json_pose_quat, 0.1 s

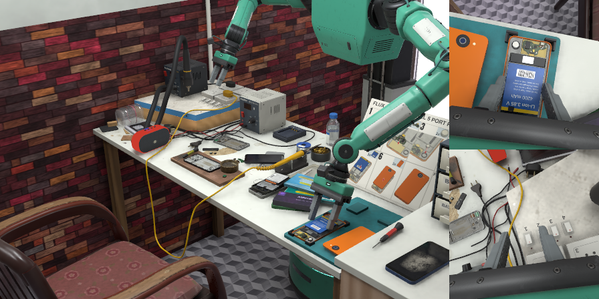R 466 -373 188, 50 4 -87, 8 -100 -1, 45. L 586 545 37, 42 9 -90, 21 -98 0, 57. Base. Camera 1414 1669 872, -39 -83 -40, -89 45 -4
{"right": {"position": [0.466, -0.373, 0.188], "rotation": [0.013, -0.965, -0.036, -0.259], "gripper": 0.045}, "left": {"position": [0.586, 0.545, 0.037], "rotation": [0.023, -0.970, -0.103, -0.217], "gripper": 0.057}, "base": [0.000, 0.000, 0.000]}

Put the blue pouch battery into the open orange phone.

{"right": {"position": [0.465, -0.373, 0.188], "rotation": [0.013, -0.965, -0.036, -0.260]}, "left": {"position": [0.587, 0.544, 0.032], "rotation": [0.023, -0.970, -0.103, -0.220], "gripper": 0.052}}
